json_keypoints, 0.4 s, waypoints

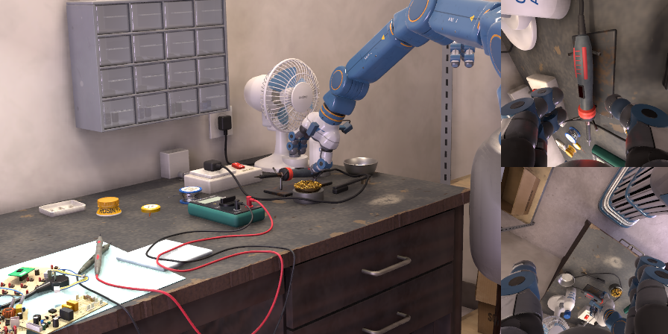R 442 -260 313, 0 0 -100, -50 87 0, 115, tips 0 -72 116, 15 70 117, -15 70 117. L 705 2 83, 53 10 -84, -85 7 -53, 49, tips 0 37 116, 15 -35 117, -16 -35 117. Camera -664 1441 500, 72 -66 -22, -68 -73 -3
{"right": {"points": [442.2, -259.6, 433.2, 475.7, -318.0, 313.2, 408.4, -201.4, 313.2], "thumb": [0.0, -71.6, 115.7], "index": [15.2, 70.5, 117.4], "middle": [-15.2, 70.4, 117.4]}, "left": {"points": [640.8, -10.5, 183.8, 675.8, 4.0, 64.8, 733.8, -0.9, 101.0], "thumb": [0.0, 36.5, 116.1], "index": [14.7, -34.6, 117.5], "middle": [-15.6, -34.6, 117.4]}}

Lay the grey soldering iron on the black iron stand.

{"right": {"points": [442.1, -259.3, 433.3, 475.6, -317.7, 313.4, 408.4, -201.1, 313.3]}, "left": {"points": [612.3, -16.0, 252.5, 642.6, -1.0, 130.8, 709.1, -6.6, 171.9], "thumb": [0.0, 41.4, 116.0], "index": [14.7, -39.5, 117.3], "middle": [-15.6, -39.6, 117.3]}}
